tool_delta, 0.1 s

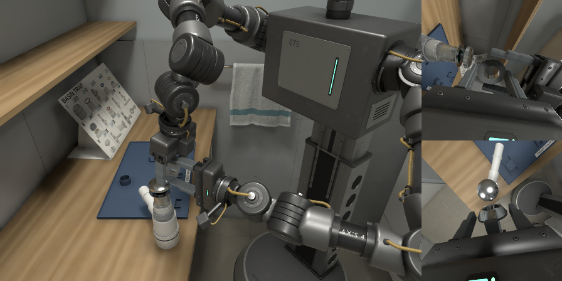R -100 452 572, -14 99 8, 52 0 86, 72. L -94 452 569, -86 -1 51, 1 -100 -1, 58. Base. Camera 729, -1 54 84, 100 2 0

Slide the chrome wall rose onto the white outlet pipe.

R500500499500509500500 L500500501500500500490 B500500500
